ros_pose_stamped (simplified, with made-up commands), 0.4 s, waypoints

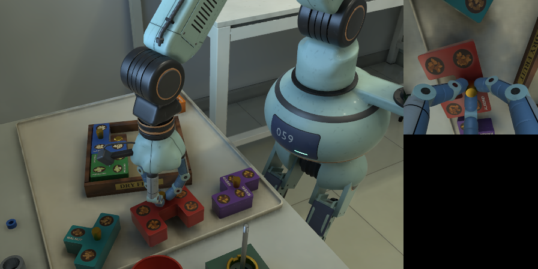R 512 -5 79, 0 -1 -100, -84 -54 0, 10, tips 0 -13 146, 12 7 146, -11 7 146. Base. Camera 857 438 623, -58 -57 -59, -70 71 0
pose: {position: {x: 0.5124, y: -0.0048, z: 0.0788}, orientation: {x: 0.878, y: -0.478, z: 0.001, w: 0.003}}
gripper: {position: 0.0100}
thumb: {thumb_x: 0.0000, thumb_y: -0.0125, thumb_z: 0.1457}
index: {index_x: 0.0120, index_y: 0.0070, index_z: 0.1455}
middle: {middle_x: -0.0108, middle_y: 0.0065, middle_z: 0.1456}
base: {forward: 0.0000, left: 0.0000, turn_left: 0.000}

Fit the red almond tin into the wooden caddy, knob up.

pose: {position: {x: 0.5074, y: -0.0134, z: 0.1258}, orientation: {x: 0.887, y: -0.462, z: 0.003, w: 0.002}}
gripper: {position: 0.0000}
thumb: {thumb_x: 0.0000, thumb_y: -0.0007, thumb_z: 0.1398}
index: {index_x: -0.0030, index_y: -0.0016, index_z: 0.1367}
middle: {middle_x: 0.0043, middle_y: -0.0022, middle_z: 0.1359}
base: {forward: -0.0001, left: 0.0000, turn_left: 0.000}
